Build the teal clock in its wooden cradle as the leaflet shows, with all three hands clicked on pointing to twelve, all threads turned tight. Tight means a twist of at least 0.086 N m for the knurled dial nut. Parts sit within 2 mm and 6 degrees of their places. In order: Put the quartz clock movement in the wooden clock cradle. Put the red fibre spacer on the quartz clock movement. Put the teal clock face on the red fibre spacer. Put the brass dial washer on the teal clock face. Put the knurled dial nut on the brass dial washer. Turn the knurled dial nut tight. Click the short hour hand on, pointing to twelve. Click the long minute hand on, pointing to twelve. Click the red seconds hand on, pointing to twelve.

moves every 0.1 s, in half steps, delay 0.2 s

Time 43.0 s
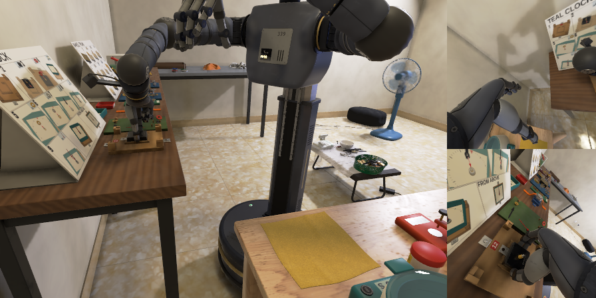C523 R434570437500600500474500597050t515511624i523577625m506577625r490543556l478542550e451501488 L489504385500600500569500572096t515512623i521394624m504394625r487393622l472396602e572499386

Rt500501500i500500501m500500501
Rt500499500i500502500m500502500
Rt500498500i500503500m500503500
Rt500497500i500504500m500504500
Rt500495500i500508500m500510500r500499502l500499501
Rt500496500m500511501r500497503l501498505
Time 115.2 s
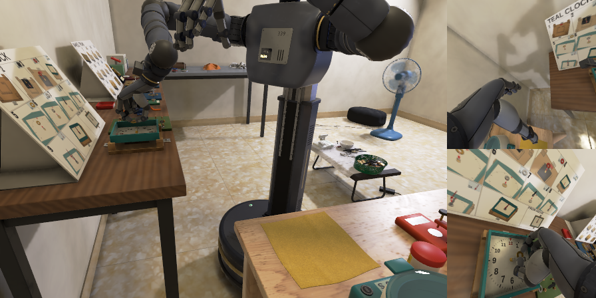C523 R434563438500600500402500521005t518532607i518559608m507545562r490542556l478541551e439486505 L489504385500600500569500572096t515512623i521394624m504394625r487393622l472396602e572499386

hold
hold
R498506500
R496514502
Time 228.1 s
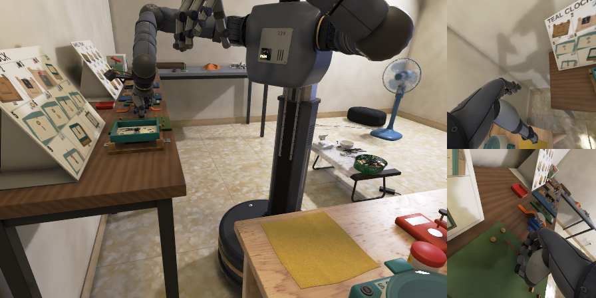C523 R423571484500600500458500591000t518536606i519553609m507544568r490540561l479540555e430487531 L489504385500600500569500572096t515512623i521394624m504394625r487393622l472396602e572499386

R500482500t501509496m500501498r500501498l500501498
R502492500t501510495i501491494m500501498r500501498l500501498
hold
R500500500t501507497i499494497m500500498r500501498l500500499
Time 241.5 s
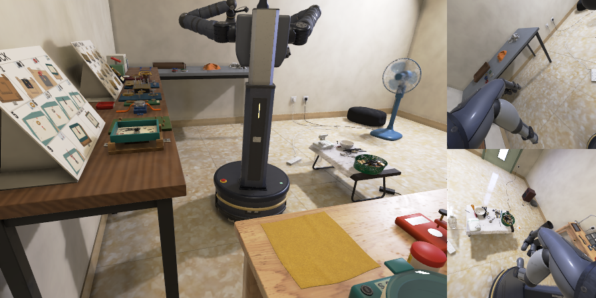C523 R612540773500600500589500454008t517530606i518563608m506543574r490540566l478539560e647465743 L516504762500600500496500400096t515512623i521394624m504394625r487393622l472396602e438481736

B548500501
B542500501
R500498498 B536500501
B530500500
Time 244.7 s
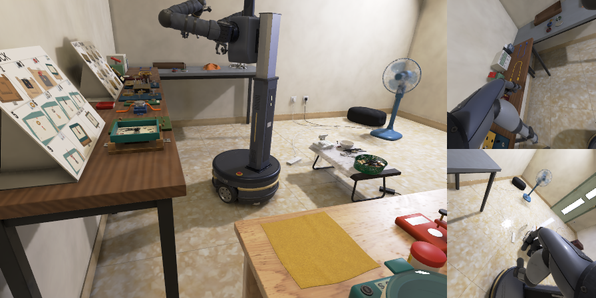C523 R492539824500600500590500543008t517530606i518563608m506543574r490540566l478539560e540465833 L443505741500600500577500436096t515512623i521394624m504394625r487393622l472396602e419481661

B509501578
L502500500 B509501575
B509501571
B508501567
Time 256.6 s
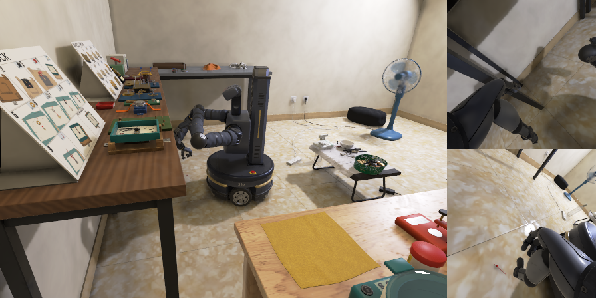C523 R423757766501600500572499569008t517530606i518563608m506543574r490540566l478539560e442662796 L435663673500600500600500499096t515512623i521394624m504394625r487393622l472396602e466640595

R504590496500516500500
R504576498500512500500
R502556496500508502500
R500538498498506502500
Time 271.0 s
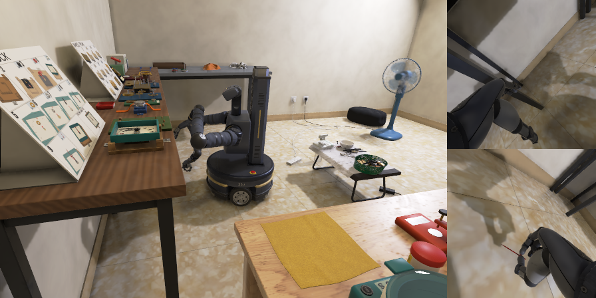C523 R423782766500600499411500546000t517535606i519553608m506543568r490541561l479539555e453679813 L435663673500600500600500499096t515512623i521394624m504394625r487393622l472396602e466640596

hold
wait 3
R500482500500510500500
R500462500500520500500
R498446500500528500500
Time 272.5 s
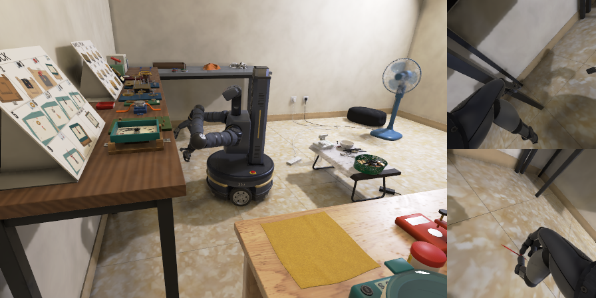C523 R423757767500600500445500584000t517535606i519553608m506543568r490541561l479539555e452670814 L435663673500600500600500499096t515512623i521394624m504394625r487393622l472396602e466640596

R498420502500538500500e492460495
R498424502500536498500e489448489
R498426502500536498500e487434483 Le500500500
R498430502502538498500e488428479
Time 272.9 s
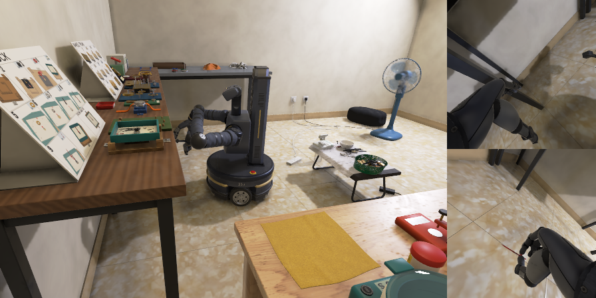C523 R423739767499600499470500595000t517535606i519553608m506543568r490541561l479539555e451663814 L435663673500600500600500499096t515512623i521394624m504394625r487393622l472396602e466640596

R496430502502538500500e492424477
R496428502500536500500e498426480
R498428502500536500500e504424482
R498430502500538498500e506432482
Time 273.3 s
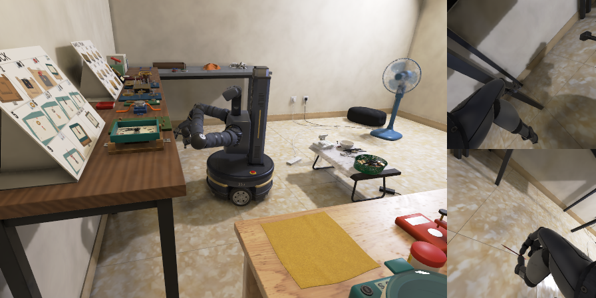C523 R422722767499600500501500600000t517535606i519553608m506543568r490541561l479539555e449644810 L435663673500600500600500499096t515512623i521394624m504394625r487393622l472396602e466640596

R496430502500538498500e509436485
R498430502500536498500e511442485
R498434502500534500500e513454491
R498448502500528500500e511462491
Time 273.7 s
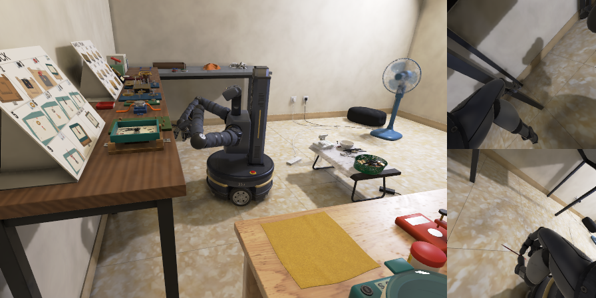C523 R421708768500600500525500597000t517535606i519553608m506543568r490541561l479539555e450633807 L435663673500600500600500499096t515512623i521394624m504394625r487393622l472396602e466640596

R500464502500520500500e509464487
R500482500
R500494500
R500500500500500498500
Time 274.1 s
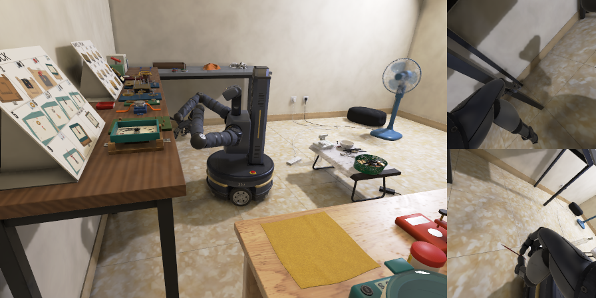C523 R421698768499600500543500590000t517535606i519553608m506543568r490541561l479539555e453624805 L435663673500600500600500499096t515512623i521394624m504394625r487393622l472396602e466640596

hold
R500500500500500500500
hold
R500496500 L500496500
R500490500e500490500 L500490500e500490500
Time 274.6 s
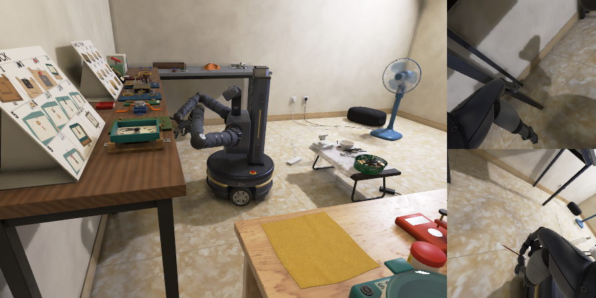C523 R421698768500600500543500590000t517535606i519553608m506543568r490541561l479539555e453623804 L435663673500600500600500499096t515512623i521394624m504394625r487393622l472396602e466640596

R500484500e500482500 L500484500e500482500
R500478500e500476500 L500478500e500476500
R500472500e500470500 L500472500e500472500
R500464500e500464500 L500464500e500464500
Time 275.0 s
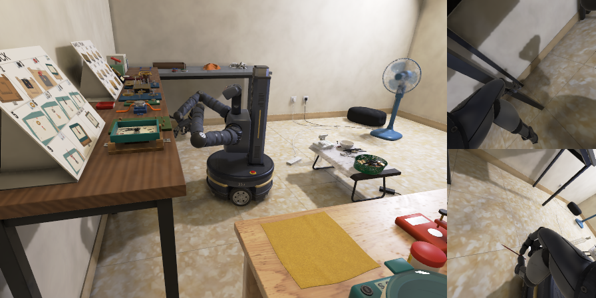C523 R421695768500600500543500590000t517535606i519553608m506543568r490541561l479539555e453621804 L435660673500600500600500499096t515512623i521394624m504394625r487393622l472396602e466638596

R500460500e500460500 L502460500e500460500
R500454500e502456500 L500454500e500456502
R500448500e504454500 L500448500e498454502
R500450500e502456500 L500450500e498456502
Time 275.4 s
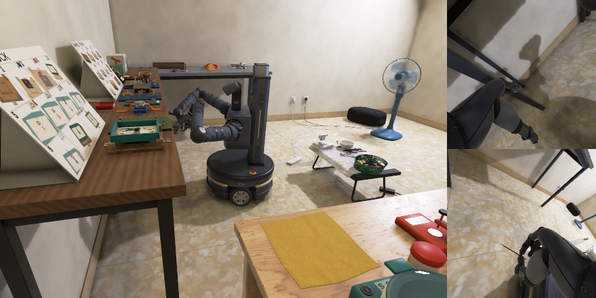C523 R421687768500600500543500590000t517535606i519553608m506543568r490541561l479539555e453614804 L435652673500600500600500499096t515512623i521394624m504394625r487393622l472396602e466630596

R500456500e500458500 L500456500e500458500
R500460500e500460500 L500460500e500458500
R500460500e500460500 L500460500e500460500
R500460500e500460500 L500460500e500460500
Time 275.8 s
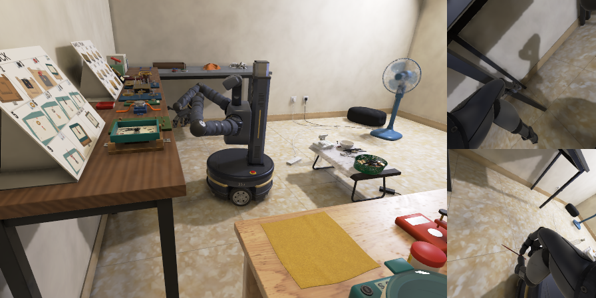C523 R421676768500600500543500590000t517535606i519553608m506543568r490541561l479539555e453602804 L435641673500600500600500499096t515512623i521394624m504394625r487393622l472396602e466619596

R500462500e500460500 L500462500e500460500
R500460500e500460500 L500460500e500460500
R500460500e500460500 L500460500e500460500
R500462500e500460500 L502462500e500460500
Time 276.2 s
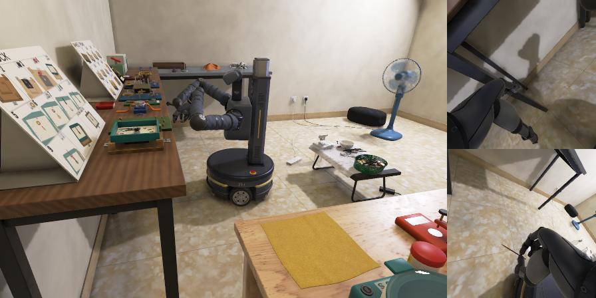C523 R421668768500600500543500590000t517535606i519553608m506543568r490541561l479539555e453595804 L435633673500600500600500499096t515512623i521394624m504394625r487393622l472396602e466612596

R500460500e500460500 L502460500e500460500
R500458500e500460500 L500458500e500460500
R500460500e500460500 L500458500e500460500
R500460500e500460500 L500460500e500460500
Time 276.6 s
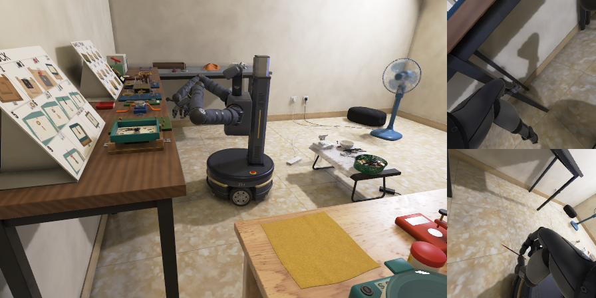C523 R421659768500600500543500590000t517535606i519553608m506543568r490541561l479539555e453586804 L435625673500600500600500499096t515512623i521394624m504394625r487393622l472396602e466603596

R500460500e500460500 L500462500e500460500
R500460500e500460500 L500462500e500460500
R500462500e500460500 L500460500e500460500
R500462500e500460500 L500460500e500460500
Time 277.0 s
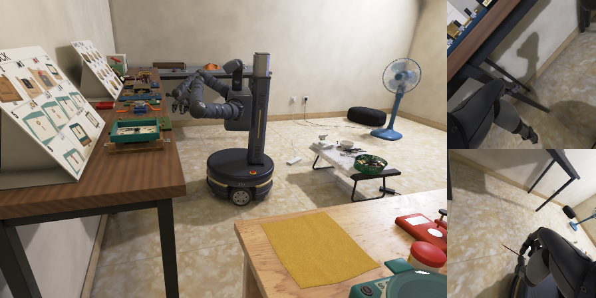C523 R421650768500600500543500590000t517535606i519553608m506543568r490541561l479539555e453575804 L435615673500600500600500499096t515512623i521394624m504394625r487393622l472396602e466592596

R500460500e500460502 L500460500e500460500
R502456500e500458502 L500458500e500458500
R500458500e500456500 L500458500e500458500
R500456500e500456500 L500456500e500456500
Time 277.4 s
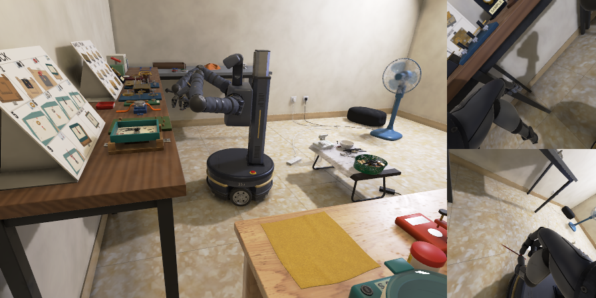C523 R421641768500600500543500590000t517535606i519553608m506543568r490541561l479539555e453567804 L435606673500600500600500499096t515512623i521394624m504394625r487393622l472396602e466584596

R500454500e500456500 L500454500e500456500
R500458500e500458500 L500456500e500456500
R500458500e500458500 L502458500e500458500
R500458500e500458500 L500458500e500458500
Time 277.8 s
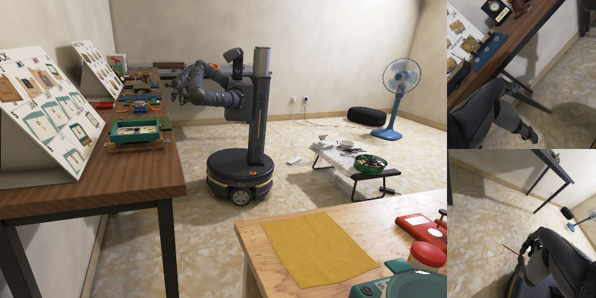C523 R421632768500600500543500590000t517535606i519553608m506543568r490541561l479539555e453559804 L435598673500600500600500499096t515512623i521394624m504394625r487393622l472396602e466576596

R500456500e502456500 L500458500e500458500
R500460500e500460500 L500460500e500460500
R500458500e500460500 L500458500e500460500
R500460500e500460502 L500458500e500460500
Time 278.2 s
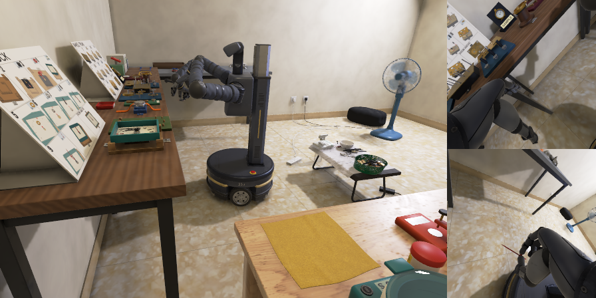C523 R421622768500600500543500590000t517535606i519553608m506543568r490541561l479539555e453548804 L435588673500600500600500499096t515512623i521394624m504394625r487393622l472396602e466565596

R500458500e500458500 L500458500e500458500
R502458500e500458500 L500460500e500458500
R500458500e500458500 L500458500e500458500
R500458500e500458500 L502458500e500458500
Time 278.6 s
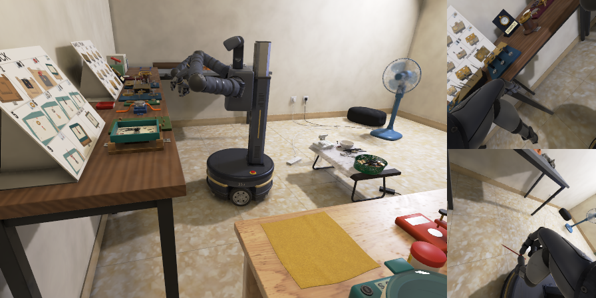C523 R421613768500600500543500590000t517535606i519553608m506543568r490541561l479539555e453539804 L435579673500600500600500499096t515512623i521394624m504394625r487393622l472396602e466556596

R500460500e500458500 L502458500e500458500
R500460500e500458500 L500460500e500458500
R500462500e500460500 L500462500e500460498
R500468500e498464500 L500468500e500464498
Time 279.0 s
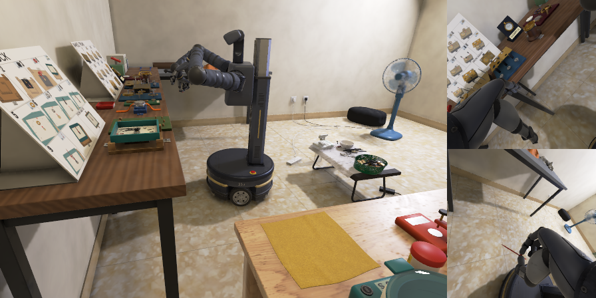C523 R421604768500600500543500590000t517535606i519553608m506543568r490541561l479539555e453530804 L435570673500600500600500499096t515512623i521394624m504394625r487393622l472396602e466547596

R500474500e498470500 L500474500e500470498
R500480500e498478500 L500482500e500478498
R500488500e500486500 L500488500e500488500
R500494500
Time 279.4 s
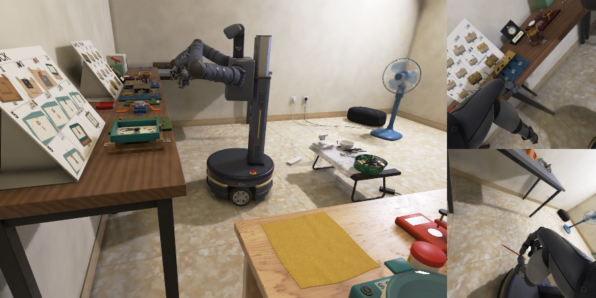C523 R421599768500600500543500590000t517535606i519553608m506543568r490541561l479539555e453524804 L435564673500600500600500499096t515512623i521394624m504394625r487393622l472396602e466541595

hold
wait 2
R500496500 L500496500
R500490500e500492502 L500490500e500490500
R500482500e500482502 L500480500e500480500
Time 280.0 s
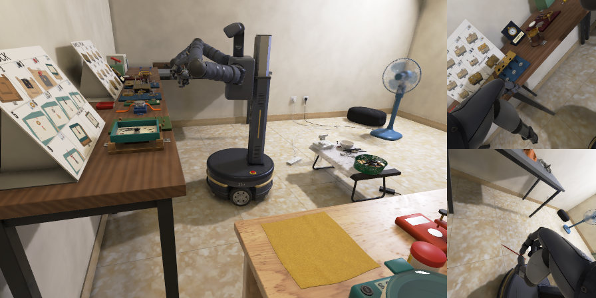C523 R421598768500600500543500590000t517535606i519553608m506543568r490541561l479539555e453523804 L435563673500600500600500499096t515512623i521394624m504394625r487393622l472396602e466540596

R502472500e500470500 L502472500e500470500
R502462500e500462500 L502464500e500462500
R500454500e502454500 L500454500e500454500
R500448500e502452500 L500446500e500452502
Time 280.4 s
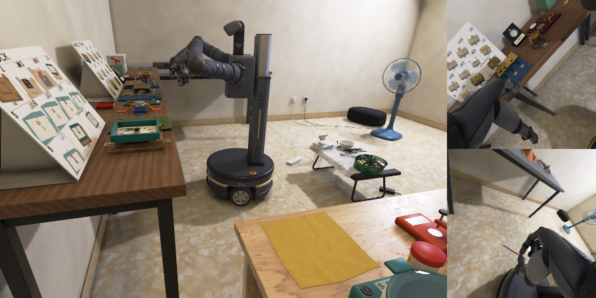C523 R421593768500600500543500590000t517535606i519553608m506543568r490541561l479539555e453517804 L435558673500600500600500499096t515512623i521394624m504394625r487393622l472396602e466534596

R500446500e504452500 L500446500e498452502
R500452500e502456502 L500452500e500456502
R500458500e500460500 L500458500e500458500
R500458500e500460500 L500458500e500458500
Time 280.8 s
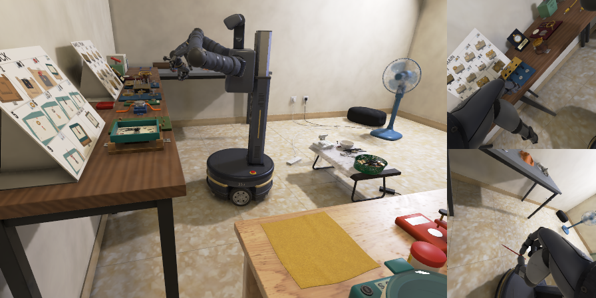C523 R421582768500600500543500590000t517535606i519553608m506543568r490541561l479539555e453507804 L435547673500600500600500499096t515512623i521394624m504394625r487393622l472396602e466524596

R500460500e500458500 L500460500e500460500
R500458500e500458500 L502458500e500460500
R500460500e500460500 L502460500e500460500
R500458500e500460500 L500458500e500458500
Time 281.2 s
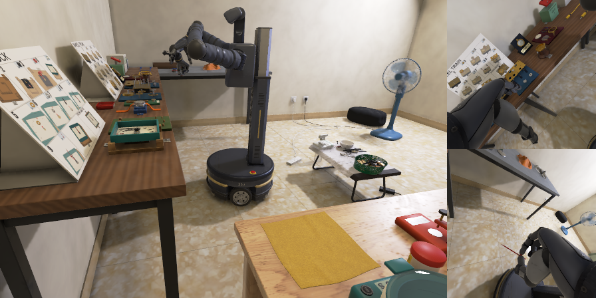C523 R421573768500600500543500590000t517535606i519553608m506543568r490541561l479539555e453498804 L435538673500600500600500499096t515512623i521394624m504394625r487393622l472396602e466515596

R502460500e500460500 L500460500e500460500
R502462500e500460500 L500462500e500460500
R500460500e500460500 L500460500e500460500
R500458500e500460500 L500458500e500458500
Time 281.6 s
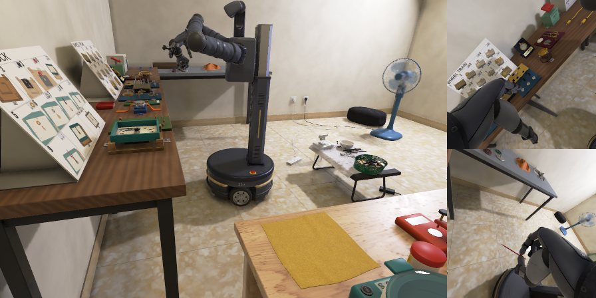C523 R421565768500600500543500590000t517535606i519553608m506543568r490541561l479539555e453491804 L435531673500600500600500499096t515512623i521394624m504394625r487393622l472396602e466508596

R500460500e500460500 L500460500e500460500
R500462500e500460500 L500462500e500462500
R500460500e500460500 L500460500e500460500
R500458500e500458500 L500458500e500458500
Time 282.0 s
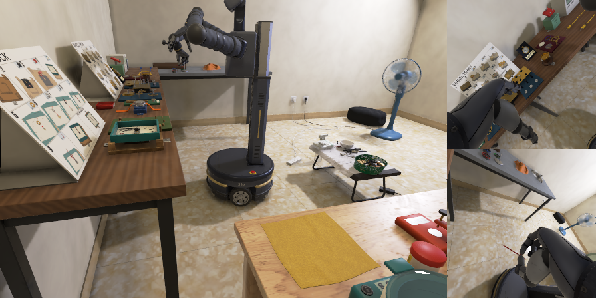C523 R421556768500600500543500590000t517535606i519553608m506543568r490541561l479539555e453481804 L435521673500600500600500499096t515512623i521394624m504394625r487393622l472396602e466498596

R500456500e500458500 L500456500e500458500
R500460500e500460500 L502460500e500460500
R500462500e500460500 L502462500e500462500
R500466500e498462500 L500466500e500462498
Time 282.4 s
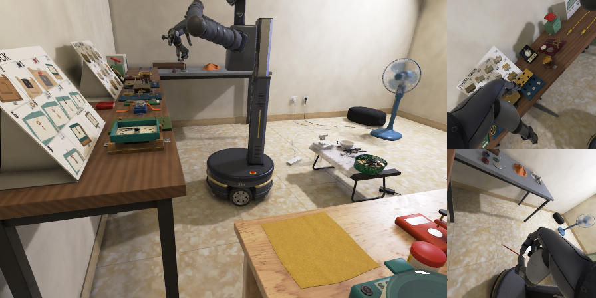C523 R421547768500600500543500590000t517535606i519553608m506543568r490541561l479539555e453472804 L435512673500600500600500499096t515512623i521394624m504394625r487393622l472396602e466489596

R500472500e496464500 L500472500e500464498
R502482500e498476500 L500482500e500476498
L500492500
R500498500
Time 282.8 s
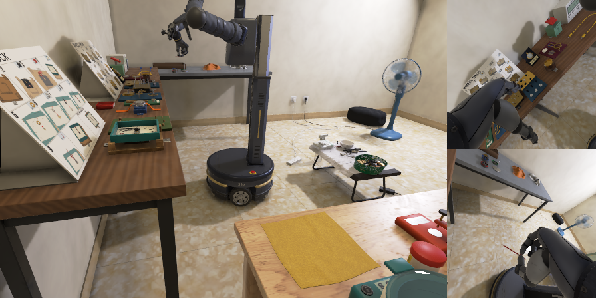C523 R421541768500600500543500590000t517535606i519553608m506543568r490541561l479539555e453466804 L435506673500600500600500499096t515512623i521394624m504394625r487393622l472396602e466483596

hold
hold
hold
B500500501
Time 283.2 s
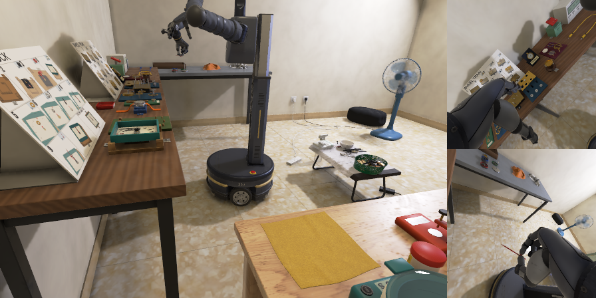C523 R421540768500600500543500590000t517535606i519553608m506543568r490541561l479539555e453464804 L435505673500600500600500499096t515512623i521394624m504394625r487393622l472396602e466482596

B500500504
B501500510
B502500516
B502500522
B503500527
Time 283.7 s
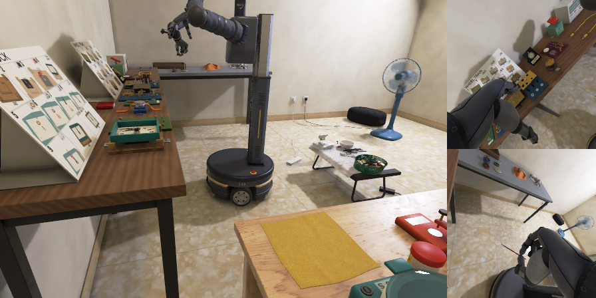C523 R420540765500600500541500591000t517535606i519553608m506543568r490541561l479539555e450464802 L436505670500600500600500501096t515512623i521394624m504394625r487393622l472396602e469481594

B503500532
B504500536
B504500541
R498498498 L500500498 B505500547
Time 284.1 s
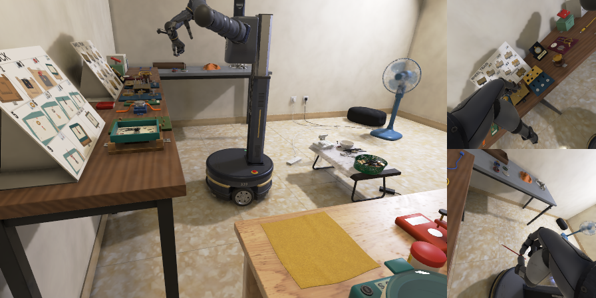C523 R415540756500600500533500594000t517535606i519553608m506543568r490541561l479539555e444464796 L438505663500600500600500509096t515512623i521394624m504394625r487393622l472396602e476481590

B505500552
B506500556
B506500559
L502498500 B506500563
